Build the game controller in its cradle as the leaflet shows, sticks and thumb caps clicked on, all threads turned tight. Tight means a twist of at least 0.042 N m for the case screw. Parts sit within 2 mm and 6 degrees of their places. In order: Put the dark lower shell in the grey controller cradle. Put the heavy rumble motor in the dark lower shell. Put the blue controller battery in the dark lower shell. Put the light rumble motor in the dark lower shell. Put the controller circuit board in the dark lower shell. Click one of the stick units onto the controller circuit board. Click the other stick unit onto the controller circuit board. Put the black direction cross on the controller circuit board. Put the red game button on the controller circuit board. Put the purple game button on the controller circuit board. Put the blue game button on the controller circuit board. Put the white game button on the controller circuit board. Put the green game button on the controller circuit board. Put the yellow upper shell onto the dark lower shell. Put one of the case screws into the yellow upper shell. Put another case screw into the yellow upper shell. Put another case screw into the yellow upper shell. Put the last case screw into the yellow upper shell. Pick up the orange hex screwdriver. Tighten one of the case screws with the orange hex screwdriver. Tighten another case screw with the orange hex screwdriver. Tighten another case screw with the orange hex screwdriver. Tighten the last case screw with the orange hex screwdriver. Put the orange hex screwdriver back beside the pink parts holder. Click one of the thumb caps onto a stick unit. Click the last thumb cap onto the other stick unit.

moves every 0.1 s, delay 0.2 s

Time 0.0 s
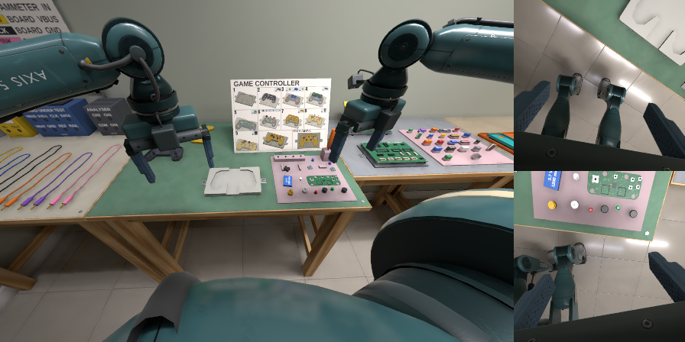C542 R558565337500600499592500540110e617514292 L460565320499600499592501539110e401520274 E477543

hold
R500498500 L500498500
R500491500e500491500 L500491500e500491500
R500483500e500482500 L500483500e500482500
R500477500e500477500 L500477500e500478500
R500474500e499476500 L500474500e501477500
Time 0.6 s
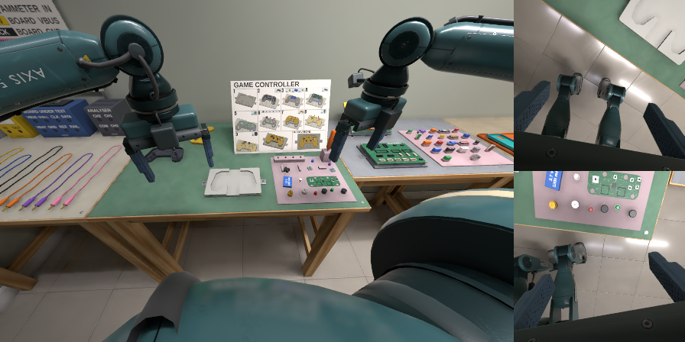C542 R558564337500600499592500540110e617515292 L460564320500600499592501539110e401521274 E477543

R500476500e499477500 L500476500e501477500
R500479500e500479500 L500479500e500479500
R500479500e500479500 L500479500e500479500
R500482500e500481500 L500482500e500481500
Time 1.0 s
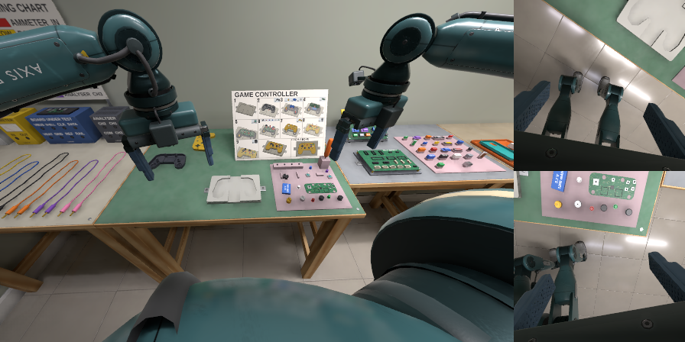C542 R558563337500600499592500540110e617515292 L460563320499600499592501539110e401521274 E477543

R500489500e501486501 L500489500e499485500
hold
hold
hold
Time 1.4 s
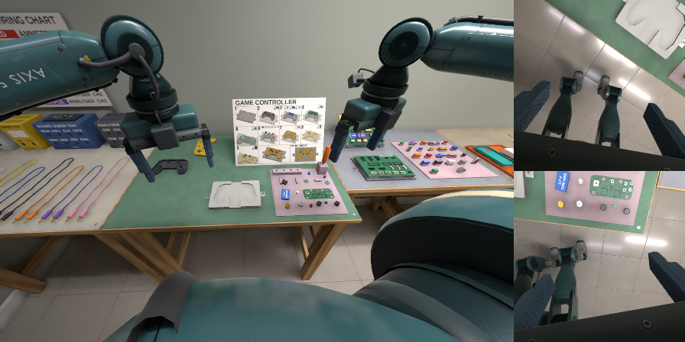C542 R558565337500600499592500540110e617515292 L460565320499600499592501539110e401521274 E477543

hold
hold
hold
L502500499500499499500
L506500498499498496500
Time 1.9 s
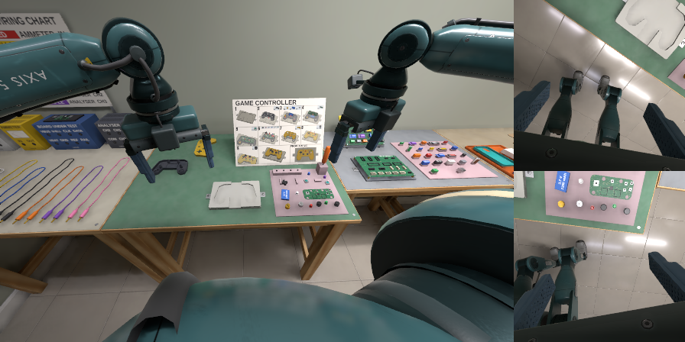C542 R558565337500600499592500540110e617514292 L460565320499600499592501539110e401520274 E477543

L510501496499496493500e497501498
L513500495498494491500e496500497
L518499493497492488500e495502497
L522497492496490485500e494502496
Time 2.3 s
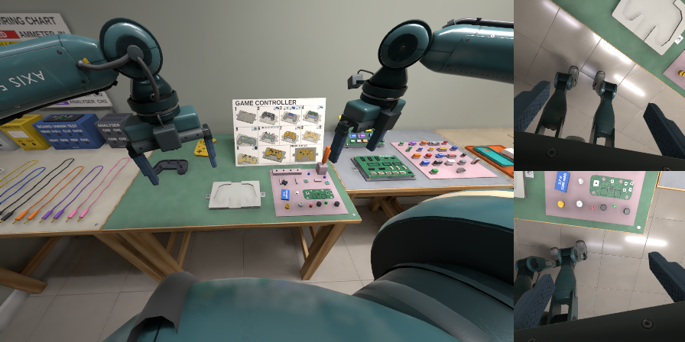C542 R558565337500600499592500540110e617514292 L463565318507600498590494544110e400521274 E477543

L526495491494488482500e493502495
L529491490492486480500e492505495
L530487489490483478500e491505494
L532481488487481476500e489505492
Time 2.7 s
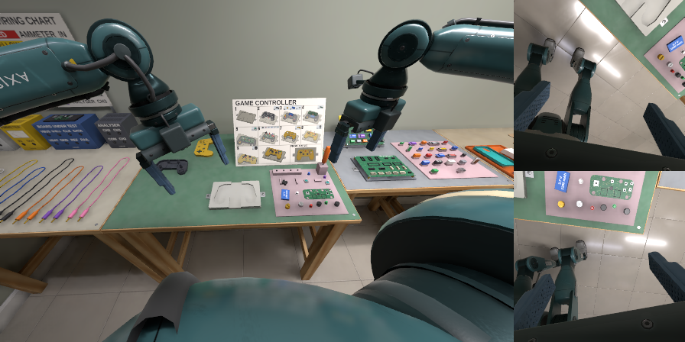C542 R558565337500600499592500540110e617514292 L472564315527596495580480556110e398521272 E477543

L532475490484479474500e488506491
L531469492480477472500e489505491
L528462495476475471500e487506489
L523457499473474471500e487508489
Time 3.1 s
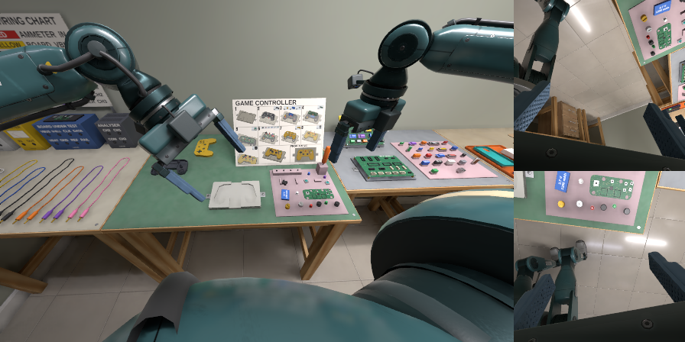C542 R558565337500600499592500540110e617514292 L486556311561579492551469581110e394524269 E477543

L517453505469474470500e487507488
L510451511465473468500e487507487
L501452518462473468500e486509486
L491454524458473467500e487509486
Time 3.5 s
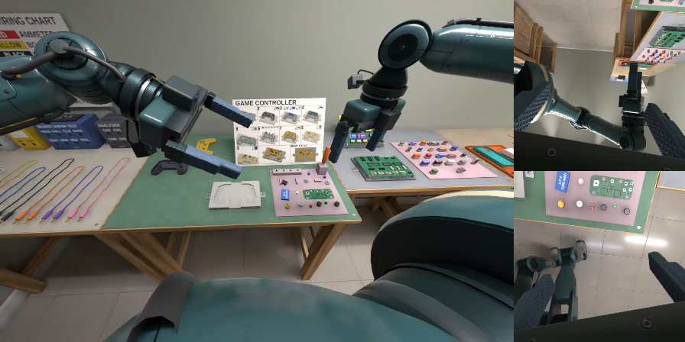C542 R558565337500600499592500540110e617514292 L496537311591541498504495600110e389526264 E477543

L481460530455474466500e487508485
L472469534454475466500e487508484
L464481537453475465500e488508484
L457493537451476464500
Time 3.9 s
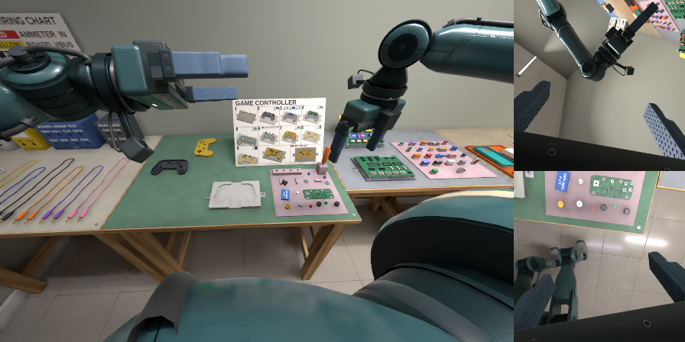C542 R558565337500600499592500540110e617514292 L493518321596500526479560578110e383529258 E477543

L451508535450476464500
L448521531451475465500
L448534523452475466500e491505483
L449545513453475467500e491505482
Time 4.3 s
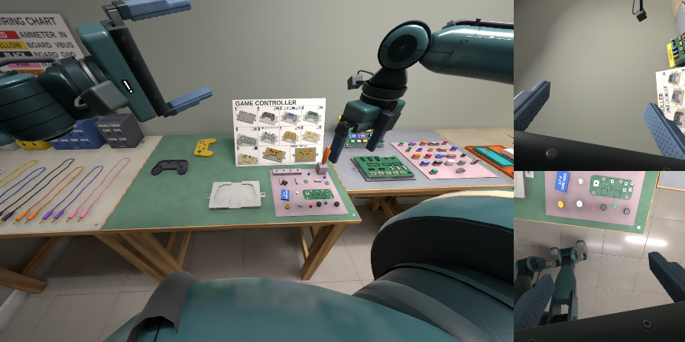C542 R558565337500600499592500540110e617515292 L474514336574487567508599510110e378532250 E477543

L451553503455474468500e492504482
L455558492456473471500e493503483
L460561481458473474500
L464561470459472477500
